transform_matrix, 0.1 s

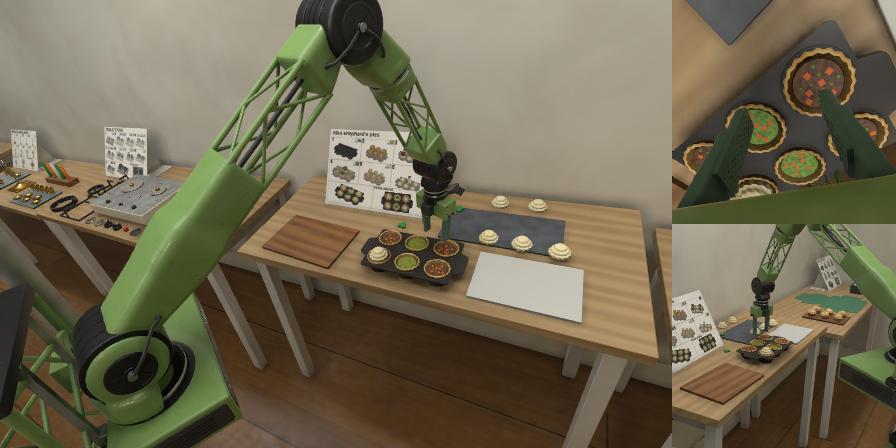R 876 107 79, -1 0 -100, 10 -99 0, 63. Base. Camera 264 -588 822, 32 75 -58, 85 -50 -18
matrix: 0.995 0.102 -0.007 0.876 0.102 -0.995 0.000 0.107 -0.007 -0.001 -1.000 0.079; gripper: 0.063
base: 0.000 0.000 0.000

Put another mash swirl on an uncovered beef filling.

matrix: 0.994 0.110 0.002 0.925 0.110 -0.994 0.002 0.086 0.002 -0.002 -1.000 0.080
